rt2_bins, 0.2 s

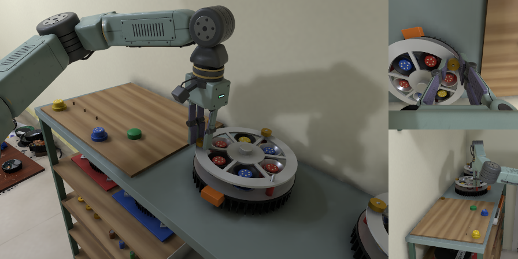R 642 -153 100, 0 0 -100, 13 99 0, 24. Base. Camera 208 -468 433, 68 53 -50, 64 -76 7

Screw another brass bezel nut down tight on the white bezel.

0 128 127 128 127 128 44 209 128 128 128
